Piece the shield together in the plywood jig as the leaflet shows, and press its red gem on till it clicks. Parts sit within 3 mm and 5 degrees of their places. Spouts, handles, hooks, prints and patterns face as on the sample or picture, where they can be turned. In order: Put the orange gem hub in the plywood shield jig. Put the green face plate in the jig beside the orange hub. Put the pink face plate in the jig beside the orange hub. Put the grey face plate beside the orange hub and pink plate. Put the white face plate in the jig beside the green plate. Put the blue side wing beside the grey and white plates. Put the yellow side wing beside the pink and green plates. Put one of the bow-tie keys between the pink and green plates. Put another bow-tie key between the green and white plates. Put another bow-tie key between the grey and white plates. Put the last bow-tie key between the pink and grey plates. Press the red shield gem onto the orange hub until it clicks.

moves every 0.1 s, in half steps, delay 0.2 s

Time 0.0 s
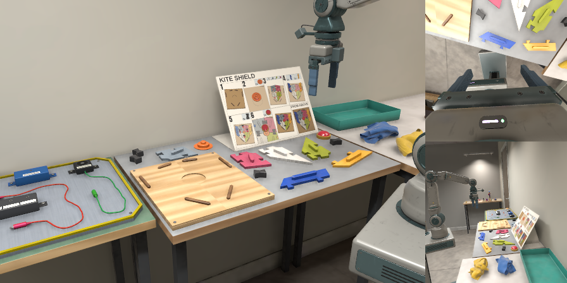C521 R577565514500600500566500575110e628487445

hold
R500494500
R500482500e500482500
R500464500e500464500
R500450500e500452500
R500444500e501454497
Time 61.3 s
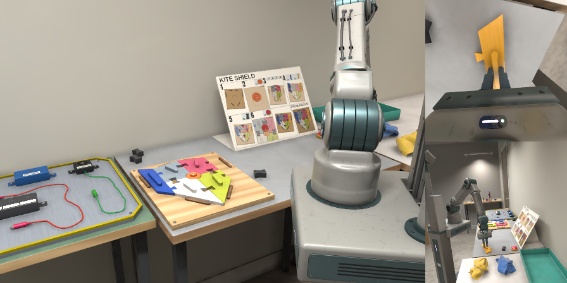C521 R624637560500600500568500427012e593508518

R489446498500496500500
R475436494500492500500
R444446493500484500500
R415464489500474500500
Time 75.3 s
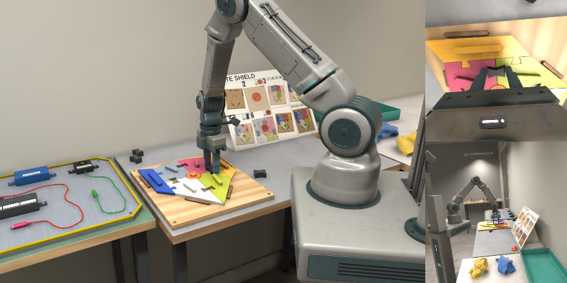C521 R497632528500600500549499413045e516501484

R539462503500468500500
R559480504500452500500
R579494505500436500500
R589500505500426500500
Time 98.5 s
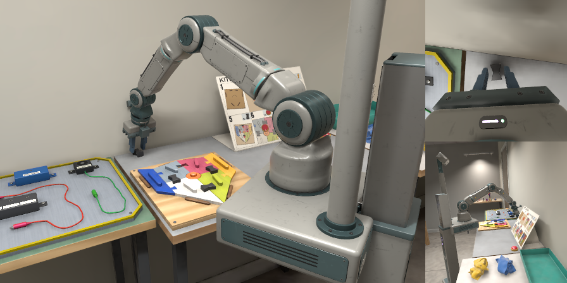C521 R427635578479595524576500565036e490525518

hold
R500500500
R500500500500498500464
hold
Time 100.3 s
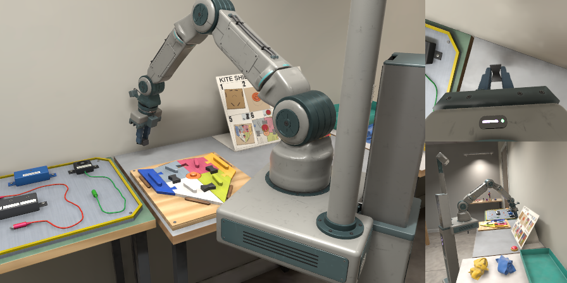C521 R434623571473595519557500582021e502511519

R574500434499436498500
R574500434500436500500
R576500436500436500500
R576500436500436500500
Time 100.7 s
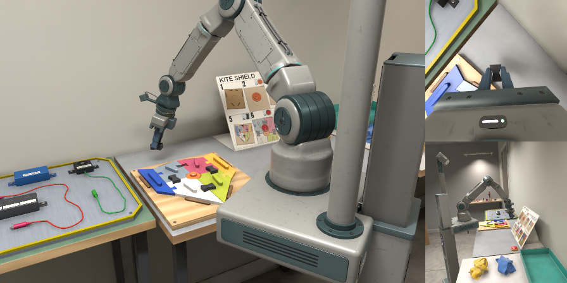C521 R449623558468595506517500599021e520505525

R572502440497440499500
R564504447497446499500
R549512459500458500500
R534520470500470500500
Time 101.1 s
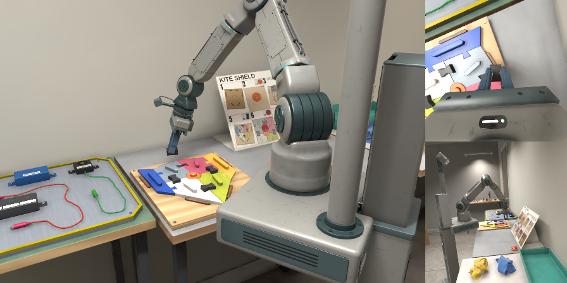C521 R464623546469595492474499597021e537503529

R517524483500484500500
R509522495
R502514499
hold
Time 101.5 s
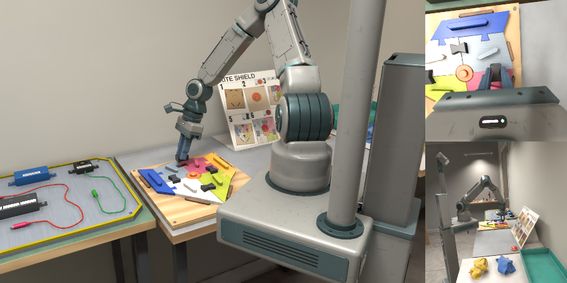C521 R471626539471595485453499588021e544505532

hold
hold
hold
R498506501
R498512501497500499500
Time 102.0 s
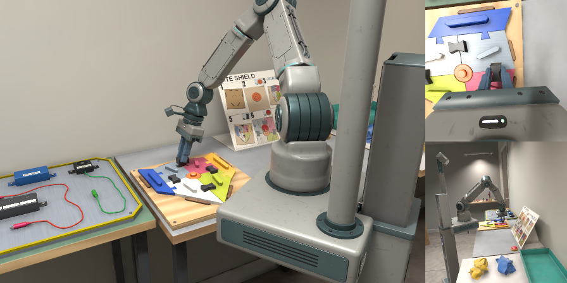C521 R472628539471595485453499588021e543506533

R498516501
R500516500
R500516500
R500518500
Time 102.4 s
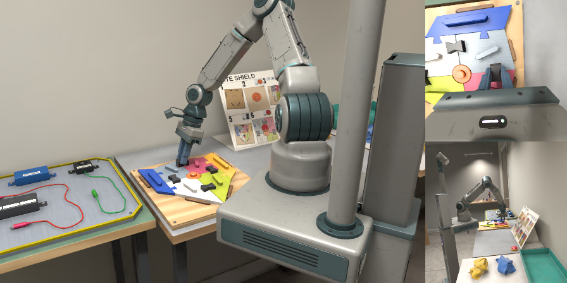C521 R471631539472595484453501588021e542508534

R500518500
R500514500
R500510500
R500506500
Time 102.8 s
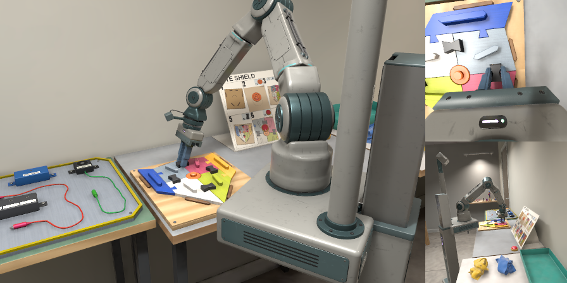C521 R471632539472595484453500588021e541509535

R500504500
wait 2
R500516500
R502526499
R502532499
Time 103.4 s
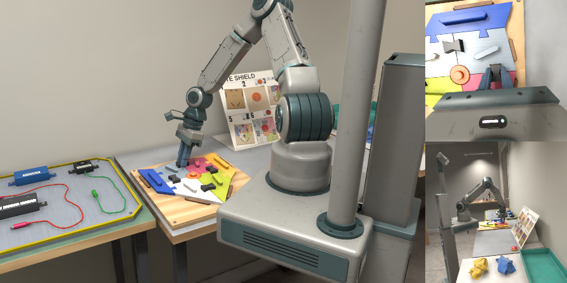C521 R471632539472595484453500588021e541509535

R500532500
R500520500
R500508500
R500504500
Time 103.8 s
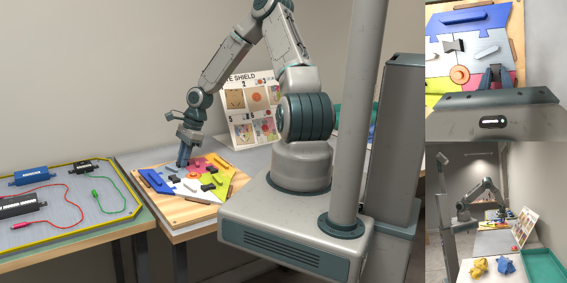C521 R471632539471594485453500588021e541509535

hold
hold
R500502500
R500500500500500500510
R500500500500500500508
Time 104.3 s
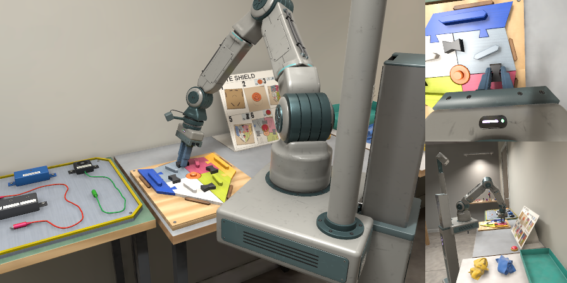C521 R471632539472595484453500588021e541509535

hold
hold
hold
R500492500e509500501
R500484500
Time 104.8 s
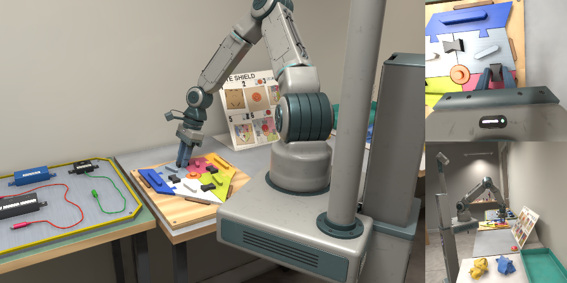C521 R471632539472595484453500588029e541509535

R502480499504500494500
R502482499508500486471
R498486501513500476500
R501492502515500471500
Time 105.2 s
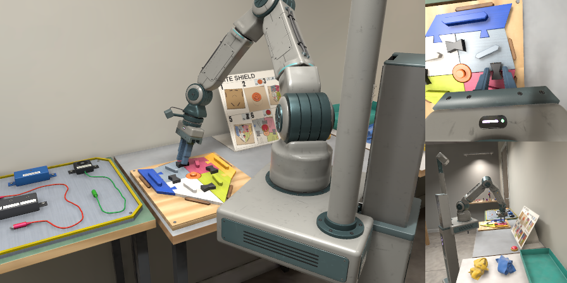C521 R472629539474596486453500588029e542507534

R501498502517498470500
R503504501516500473500
R501510502512500481500
R501516502506500487500
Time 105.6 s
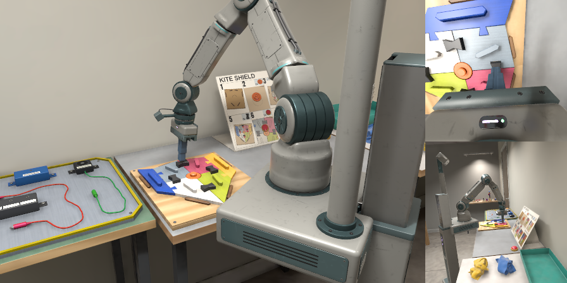C521 R472628539492600496452500588000e529501525

R503518501
R502518499
R502516499
R502516499500500500500
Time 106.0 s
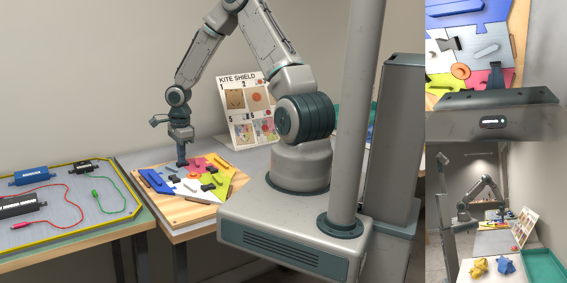C521 R472630540500600499452500588000e520501522

R502510499
R502502499500500500530
R502490499
R502478499
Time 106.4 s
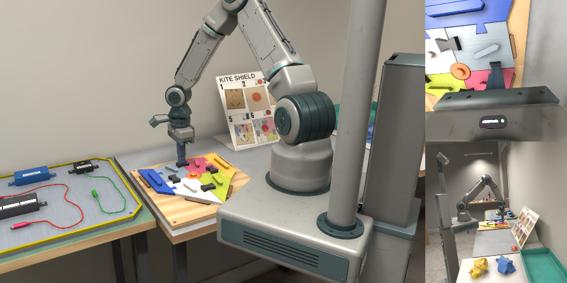C521 R472630540500600500452500588000e520501522

R500478500
hold
hold
hold
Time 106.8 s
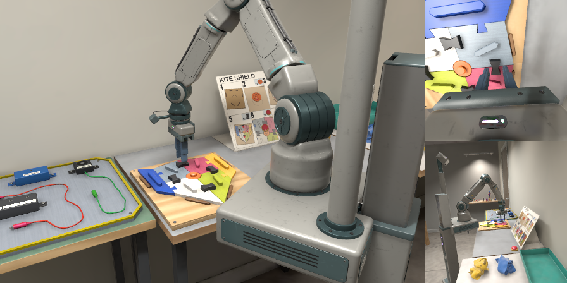C521 R472627540500600500452500588030e522499520

hold
R499492498
R500484500
R511480507500502500500
R527482516500506500540
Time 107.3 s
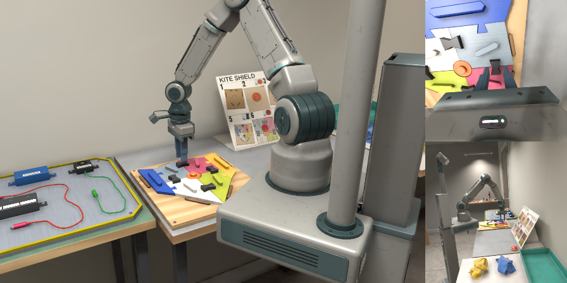C521 R472627540500600500452500588030e522499520

R554488531500514500540
R579496546500520500529
R603500560500526500500
R619500567498528501500
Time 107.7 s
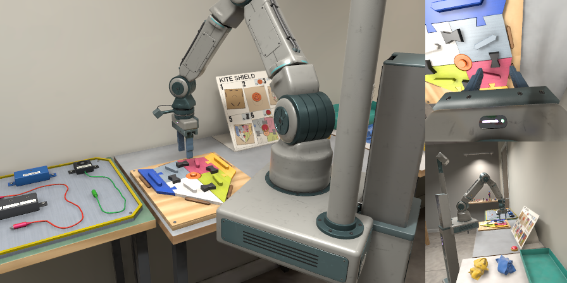C521 R477623542500600500456500590070e526496519

R626500571500530500500
R629500572500532500500
R627500573500532500500
R627500573500532500500
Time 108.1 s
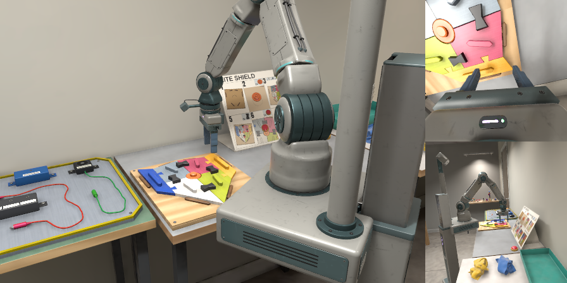C521 R499623555500600500474500597074e540495521

R629502572499532498500e574514515
R626500571499532498500
R626500571500530500500
R626500571502530499500
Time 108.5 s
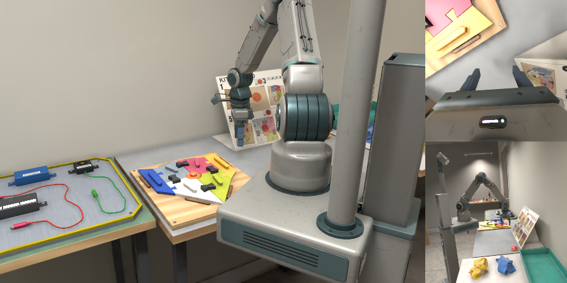C521 R525624570500600499496501600074e554496524

R627500573502530499500
R627500573499532498500
R627500573500532500500
R626500571500532500500
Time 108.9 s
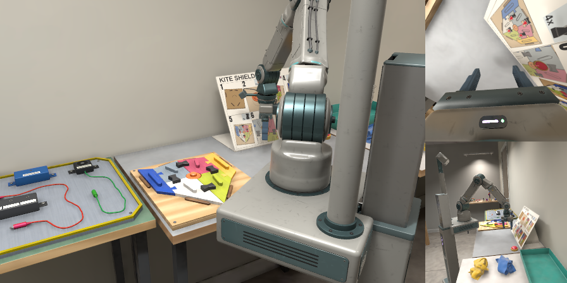C521 R550623584499600500517500599074e568501527

R627500568502530499500
R626500571501530497500
R626502571501530497500
R624502571500532500500
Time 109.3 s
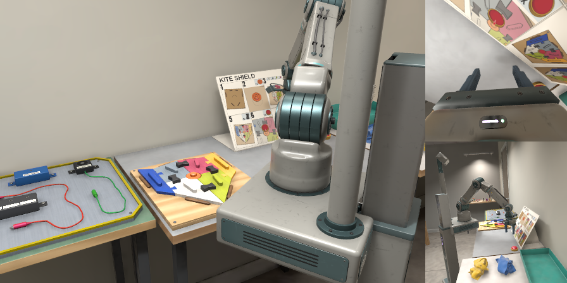C521 R575623598499600499538501592074e578509531

R618504565500530500500
R605508559502526499500
R579520546502520499500
R555530533502514499500
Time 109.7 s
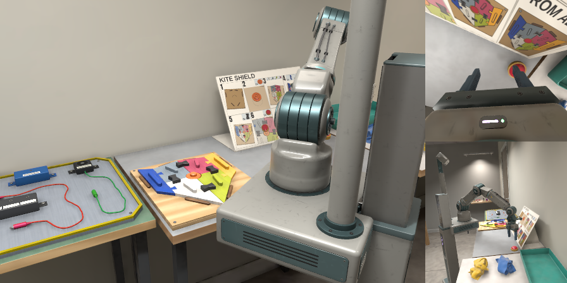C521 R600624612499600499557501582074e587524537

R530532517
R512526508501502497500
R503516501
hold
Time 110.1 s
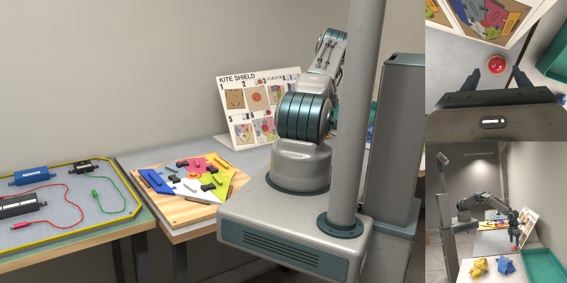C521 R613629619499600500565501576074e591538541

R500500500
hold
hold
hold
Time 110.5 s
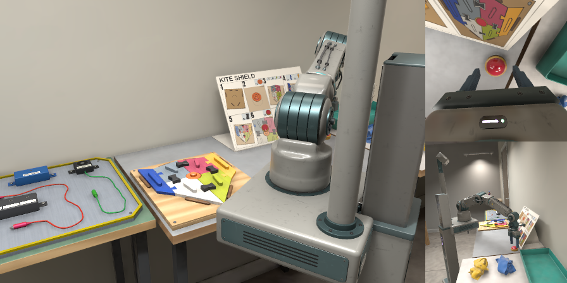C521 R613631620500600500566500575074e591539542

R500514500
R499528498501500502500
R499538498
R499536498
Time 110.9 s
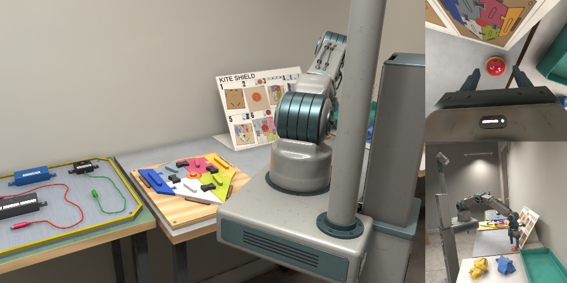C521 R613632620500600500566500575074e591540542

R500528500
R500516500
R500508500
hold
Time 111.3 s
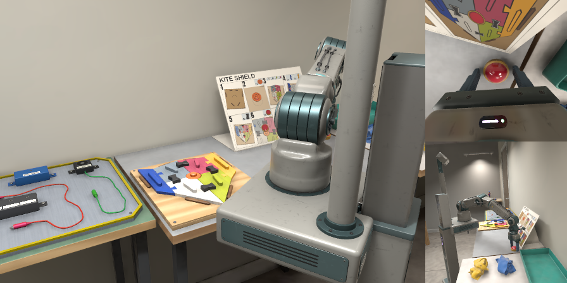C521 R613639620499600500566500575074e591544543

hold
R500498500500500500460
R500498500500500500460
R500500500500500500460
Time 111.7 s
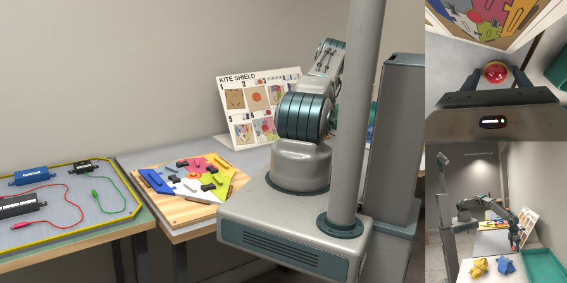C521 R613640619499600500566500575074e591544543

R499500498500500500490
R499500498500500500490
R500500500500502500490
hold
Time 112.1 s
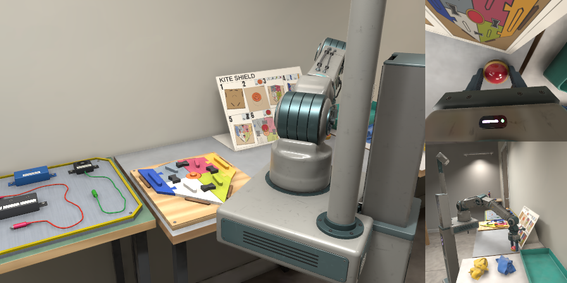C521 R613639619499600500566501575056e591544543

R500500500500500500500
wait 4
R500484500
R497466499
R491444493e503456486
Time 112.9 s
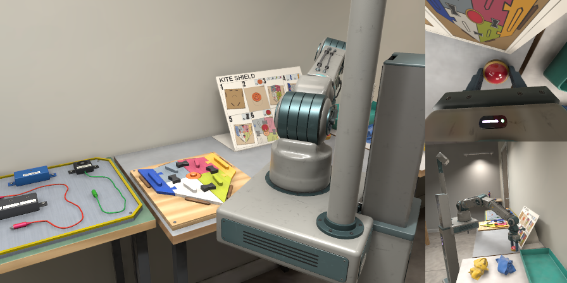C521 R613639619499600500566500575056e591544543

R479436484
R458442467
R433460450
R406480430
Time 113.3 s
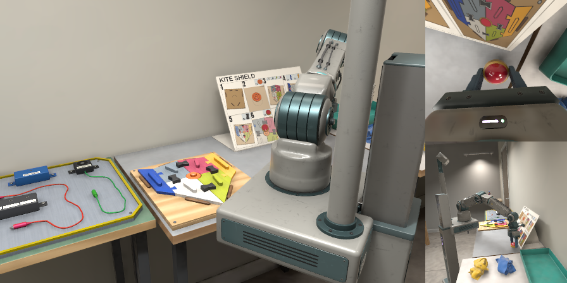C521 R611630618499600500566500575056e591536540

R391492419498502501500
R384498411
R381500409
R381500409
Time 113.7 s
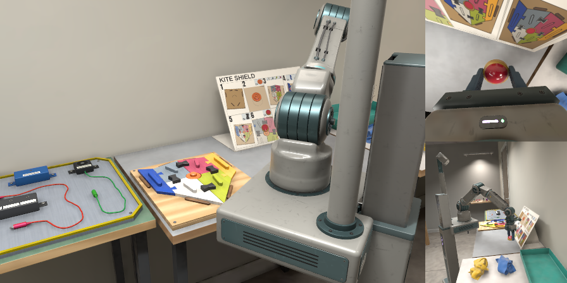C521 R594625606500600501566500575056e585517534

R381498409
R381498409500502500500
R381500409
R381500409
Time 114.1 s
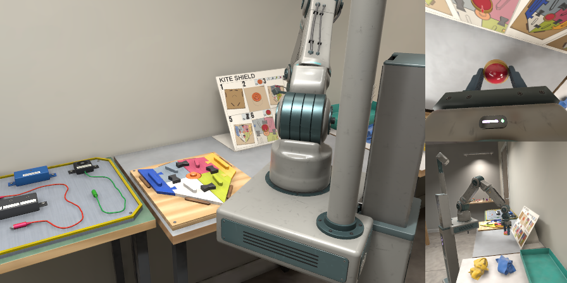C521 R571625588500600500567500575056e573503527

R380500412
R382498411e435470473
R381498409498502501500
R381500409
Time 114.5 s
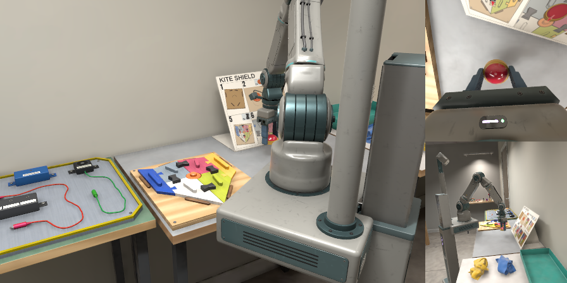C521 R547625569500600500567500574056e558494521

R379500410
R380500412
R382500411
R381500409
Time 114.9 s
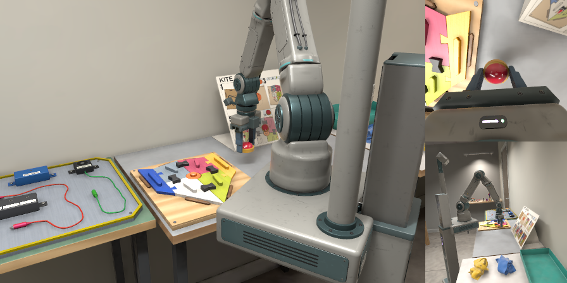C521 R523625551500600500568500573056e543489515

R382500411
R390500415498502501500
R401500423
R423508441
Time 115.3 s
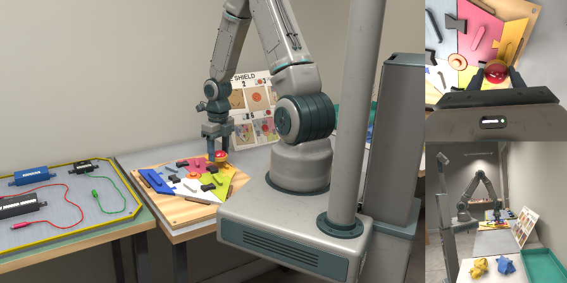C521 R500625534500600500568500573056e526487507

R447516460
R473522480
R489518493
R497512499
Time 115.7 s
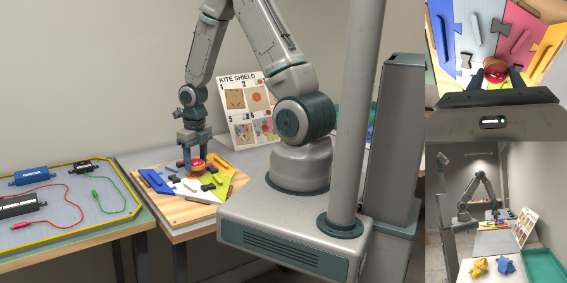C521 R484627521500600499569500573056e514489501

hold
hold
hold
R501504502503500501500
